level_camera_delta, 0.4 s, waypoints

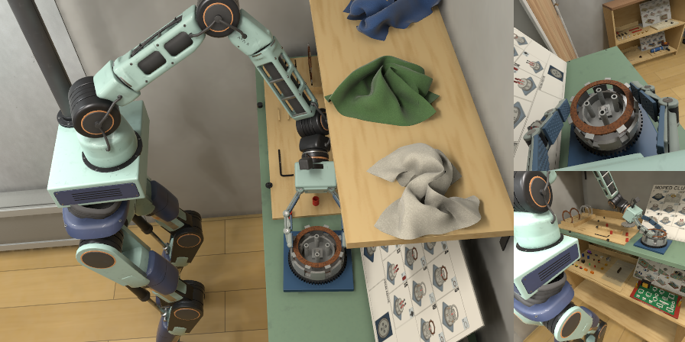R 29 1169 735, -4 44 -90, -100 -1 4, 109. Base. Camera 2109, -7 77 63, 100 9 0

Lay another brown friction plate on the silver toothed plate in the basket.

R499509500500500500495
